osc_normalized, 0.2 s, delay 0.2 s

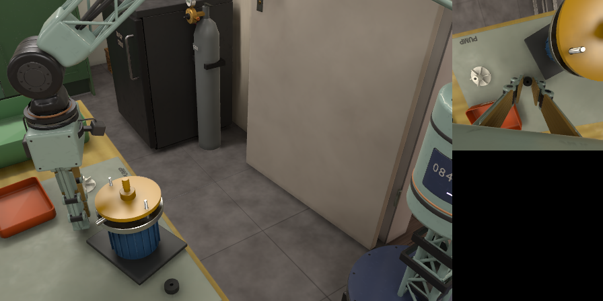R 950 -334 50, 0 0 -100, 34 94 0, 25. Camera 1039 391 671, -44 -70 -57, -84 54 0

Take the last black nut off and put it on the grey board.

[0.000, 0.000, 0.000, 0.000, 0.000, 0.000, 0.82]
